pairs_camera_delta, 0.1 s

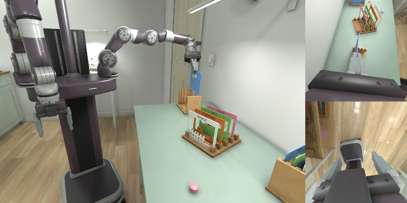R -392 115 645, 0 94 35, -86 17 -48, 94. L 264 -195 977, 11 94 -33, -99 6 -15, 1. Base. Camera 1212, 0 -94 -35

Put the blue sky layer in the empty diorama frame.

R: position x=+0 y=+0 z=+0 rotation rx=+0.0 ry=+0.0 rz=-0.1 | L: position x=+1 y=+9 z=+1 rotation rx=-0.2 ry=+0.2 rz=+0.1 grip=-1 | base forward=+0 left=+0 turn_left=+0.0
